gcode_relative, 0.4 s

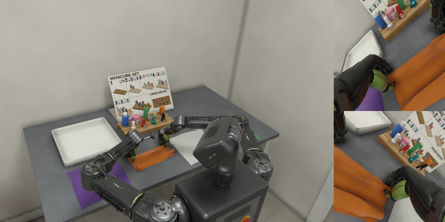R 606 -132 17, -2 0 -100, 99 13 -2, 16, tips 15 31 125, 21 62 125, 4 62 125, -13 62 121, -28 63 109. L 593 80 16, -1 0 -100, -100 5 1, 33, tips 15 -21 125, 21 -69 126, 4 -69 126, -13 -70 122, -28 -71 109. Base. Camera -419 518 967, 72 -46 -51, -52 -86 5

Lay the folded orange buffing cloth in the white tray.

T1 G91 G1 X0.0 Y0.0 Z0.0 A0.0 B0.0 C0.0 S0.0
T1 M100 (thumb) 0.3 6.1 0.1
T1 M100 (index) 0.0 -4.7 0.1
T1 M100 (middle) 0.0 -5.8 0.1
T1 M100 (ring) 0.0 -6.1 0.1
T1 M100 (little) 0.1 -7.2 0.1
T2 G91 G1 X0.0 Y0.0 Z0.0 A0.0 B0.0 C0.0 S17.8
T2 M100 (thumb) 0.6 -5.0 -1.7
T2 M100 (index) 0.0 2.8 -1.0
T2 M100 (middle) 0.0 0.7 -0.9
T2 M100 (ring) 0.0 6.5 0.0
T2 M100 (little) -0.2 6.6 0.0
